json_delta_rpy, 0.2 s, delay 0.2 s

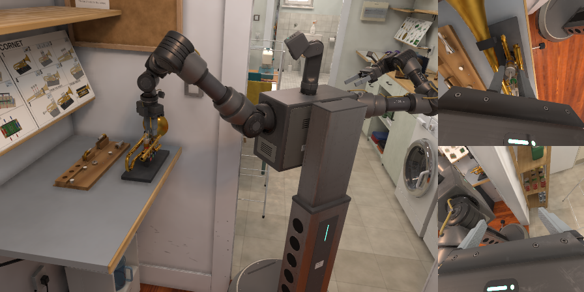R 196 -428 301, 32 81 -49, 87 -46 -18, 110. L 342 542 150, 0 -1 -100, -92 -40 0, 28. Base. Camera -888 944 699, 78 -46 -43, -49 -87 5

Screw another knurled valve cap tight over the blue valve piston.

{"left": {"rotation": {"roll": 0.0, "pitch": 0.1, "yaw": 11.6}}}
